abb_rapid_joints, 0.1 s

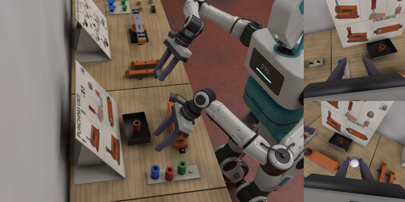R joints 105 59 -83 123 -102 88 -124, 495 -232 182, 55 1 -84, 12 -99 6, 39. L joints 82 25 -69 93 -123 83 46, 618 62 127, 56 -17 -81, -28 -96 0, 64. Torso joints 314. Base. Camera 958 847 1146, -27 -67 -69, -93 36 1
T_ROB_R: MoveAbsJ [105.3,58.6,-82.8,122.9,-101.9,87.6,-123.8], vmax, fine, tool0;
T_ROB_R: g_MoveTo 38.5;
T_ROB_L: MoveAbsJ [81.7,25.5,-68.5,93.5,-123.2,83.4,46.4], vmax, fine, tool0;
T_ROB_L: g_MoveTo 63.7;
Set_torso [314.2];
Set_base [0.0,0.0,0.0];

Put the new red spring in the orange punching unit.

T_ROB_R: MoveAbsJ [105.4,58.6,-82.8,122.9,-101.9,87.7,-123.7], vmax, fine, tool0;
T_ROB_R: g_MoveTo 28.6;
T_ROB_L: MoveAbsJ [81.4,32.2,-66.9,98.2,-122.0,86.0,48.1], vmax, fine, tool0;
T_ROB_L: g_MoveTo 67.7;
